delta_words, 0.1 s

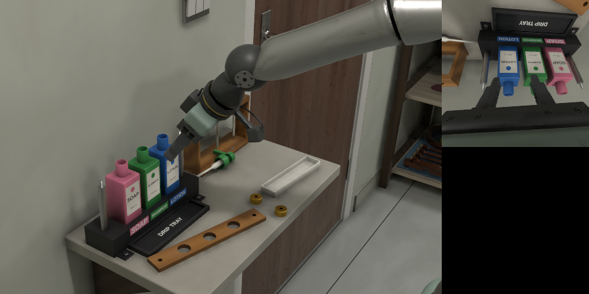R -65 590 1026, -53 81 24, -42 0 -91, 51. Camera 742, 1 50 87, 100 -2 0

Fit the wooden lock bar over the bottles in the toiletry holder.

R right 15 down 22 near 17 ccw 15 open 4
